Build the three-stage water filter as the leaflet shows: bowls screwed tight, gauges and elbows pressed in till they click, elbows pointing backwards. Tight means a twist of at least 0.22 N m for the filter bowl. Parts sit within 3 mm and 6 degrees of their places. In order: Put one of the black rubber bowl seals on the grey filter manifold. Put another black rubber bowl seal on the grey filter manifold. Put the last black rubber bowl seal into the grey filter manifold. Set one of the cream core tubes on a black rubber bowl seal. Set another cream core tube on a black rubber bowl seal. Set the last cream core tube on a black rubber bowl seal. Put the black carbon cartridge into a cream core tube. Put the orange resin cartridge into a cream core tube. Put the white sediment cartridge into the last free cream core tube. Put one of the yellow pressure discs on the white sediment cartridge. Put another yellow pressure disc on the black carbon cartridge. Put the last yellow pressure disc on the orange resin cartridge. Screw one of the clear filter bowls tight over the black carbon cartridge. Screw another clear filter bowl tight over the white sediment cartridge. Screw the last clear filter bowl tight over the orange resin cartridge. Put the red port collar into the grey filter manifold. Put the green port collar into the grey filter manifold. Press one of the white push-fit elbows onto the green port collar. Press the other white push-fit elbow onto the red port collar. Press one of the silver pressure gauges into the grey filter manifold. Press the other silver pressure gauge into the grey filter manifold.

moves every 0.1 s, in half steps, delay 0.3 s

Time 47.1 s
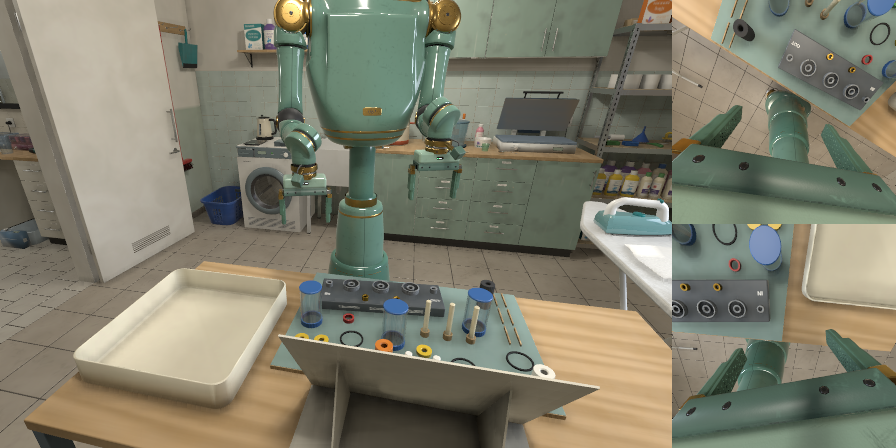C524 R476598470501600500401501489110e461541540 L564584477500600501401500489110e576538548

hold
L500498498
L499490489496504499500
L498476475492508500500e517496484
L499462456487514501500e528492470
L497446441484518500500e538484458
L495434433480522499500e546478450
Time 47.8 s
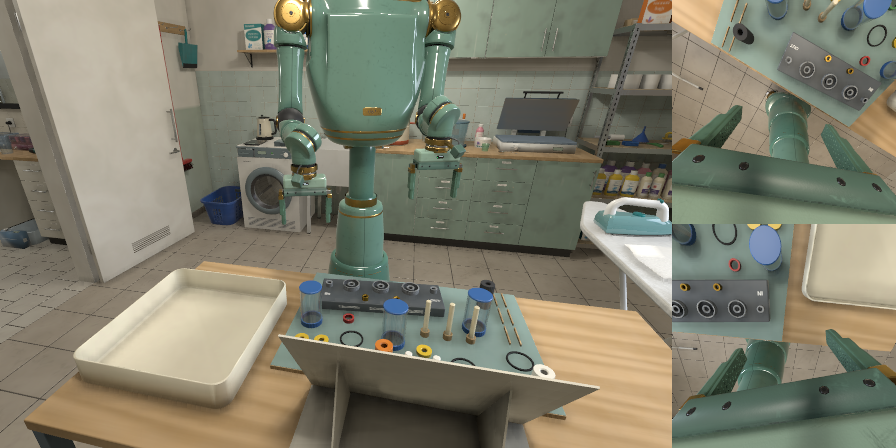C524 R476598470501600500401501489110e461541540 L564583476500600499400500491110e576538547

L496422429478528496500e554470442
L498410429477534494500e563460433
L500406434477536492500e571448432
L507404442480536489500e578434429
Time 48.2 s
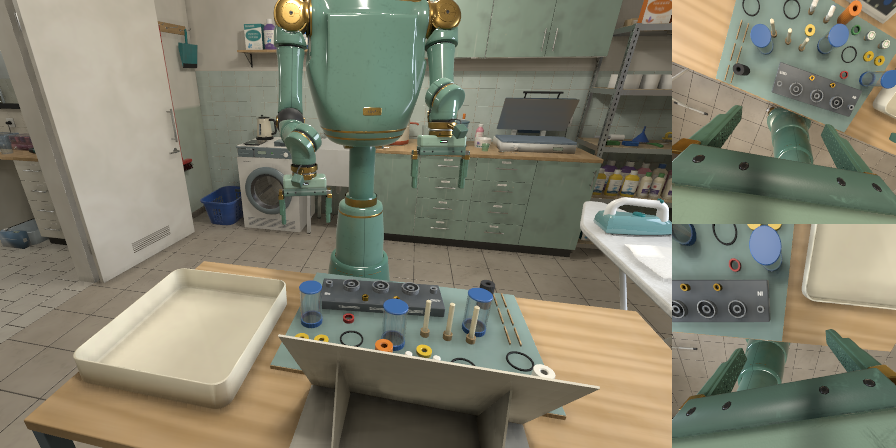C524 R476598470501600500401501489110e461540540 L563571463500599485400501506110e583535539

L516406453485536486500e583420433
L530408464490536483500e586408439
L548414475495532480500e590396449
L563422489501526480500e590388463
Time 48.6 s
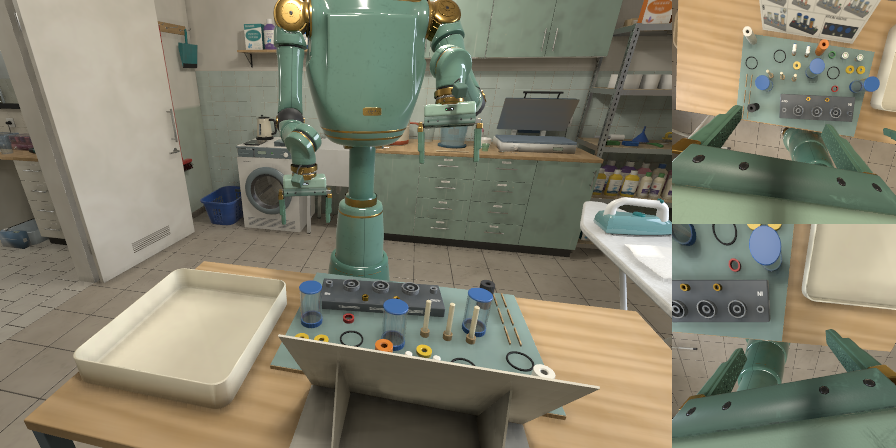C524 R476598470501600500401501489110e461541540 L564551449502595470405511531110e598524524

L580426502507518481500e588380477
L596432512511510482500e586378495
L609434524515504483500e582378511
R500498502 L614438538518498488500e577382528
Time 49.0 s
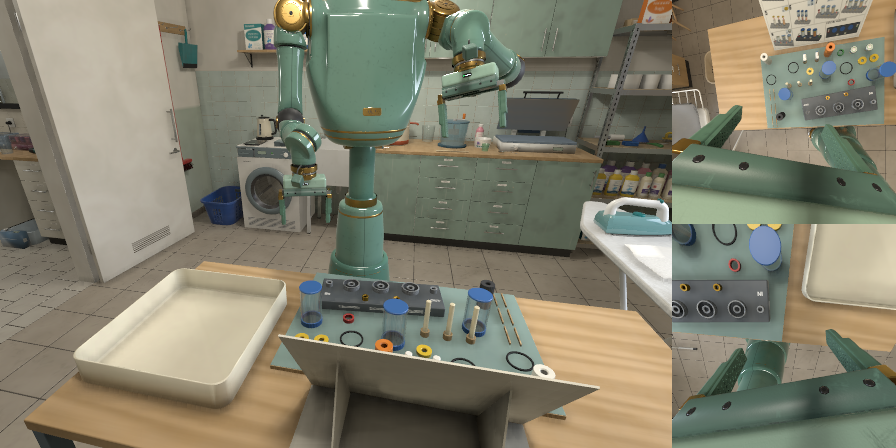C524 R476599470501600500401501489110e461541540 L573535444508594466416525549110e617502513

L614442548520490495500e568392540
L609446557519484499500e563404551
L598452562517482504500e553418559
L584458567518480511500e548434564
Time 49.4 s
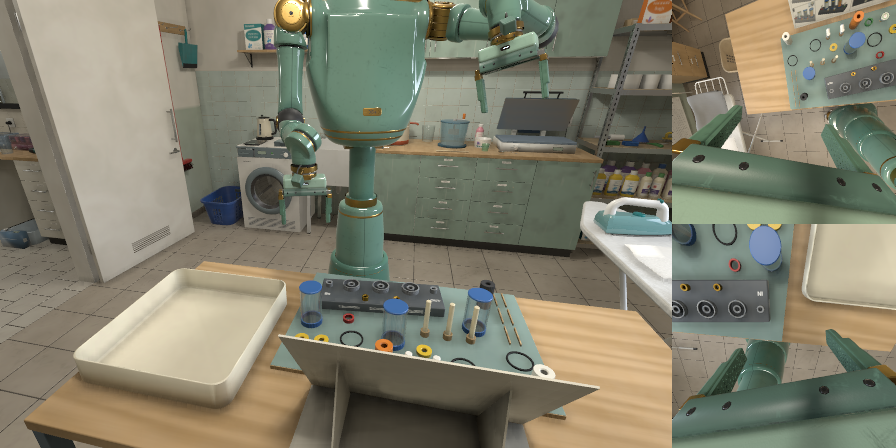C524 R476598470501600500401501489110e461541540 L599519450519595476421529554110e635477515

L570464565515480514500e539444564
L556472562513482516500e532458560
L542478554512482518500e525470554
L529482547510484517500e520480544
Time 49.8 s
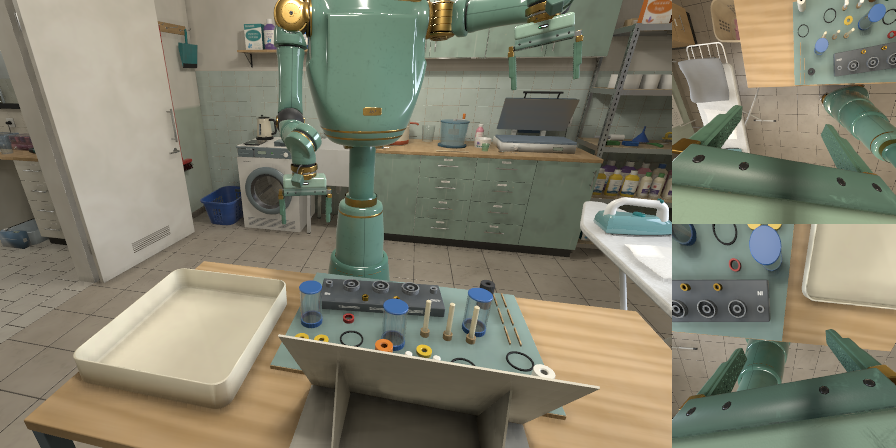C524 R476598470501600500401501489110e461541540 L619510463516598490413519545110e647459528

L519488538507488514500e515488537
L511490528504492509500e511494528
L506494518502494507500e506496516
L502496509
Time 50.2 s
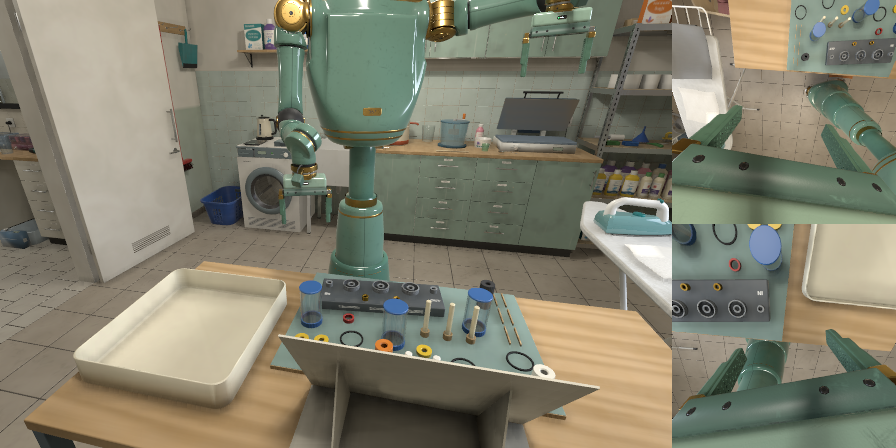C524 R476598470501600500401501489110e461541540 L627505474504600498407505535110e654452540

hold
hold
L500500500
R503494495498498500500
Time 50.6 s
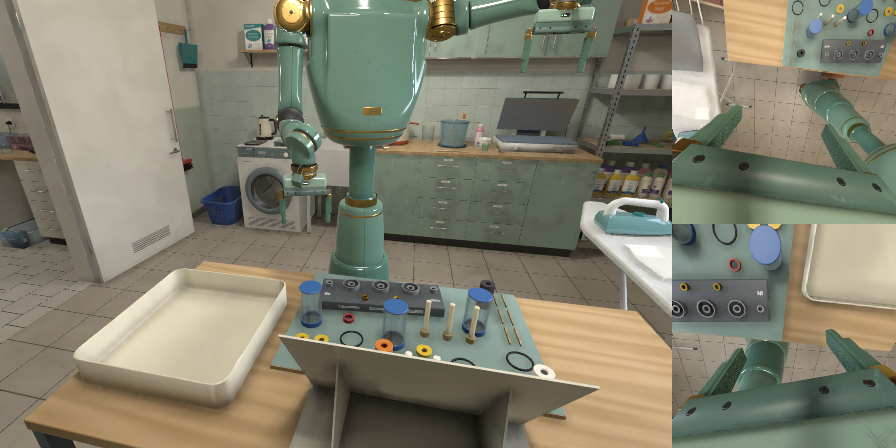C524 R476598470501600500401501489110e461540540 L628504477500600499405500532110e655451545

R507484481496496499500
R513470464492492498500e490494475
R522454448486488497500e481490462
R528438433483482496500e478482451
